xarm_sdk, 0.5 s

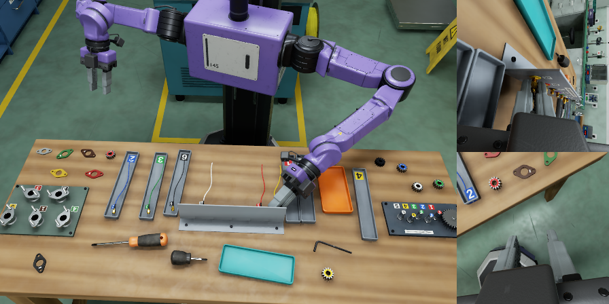R 419 -330 152, 37 0 -93, 0 -100 0, 38. L 579 293 40, 81 -42 -41, 16 -50 85, 8. Base. Camera 1128 358 950, -59 -22 -78, -34 94 0
right.set_servo_cartesian([419.4, -329.9, 152.5, 179.9, -21.8, -0.1])
right.set_gripper_position(343)
left.set_servo_cartesian([579.0, 293.1, 39.6, 115.6, -19.8, 53.0])
left.set_gripper_position(68)
base.move(0.0, 0.0, 0.0)

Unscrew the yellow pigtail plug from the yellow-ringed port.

right.set_servo_cartesian([418.9, -329.8, 152.6, 179.8, -21.9, -0.1])
left.set_servo_cartesian([578.0, 293.8, 41.5, 170.0, -39.3, 23.7])
left.set_gripper_position(204)
base.move(-0.1, 0.0, 0.0)
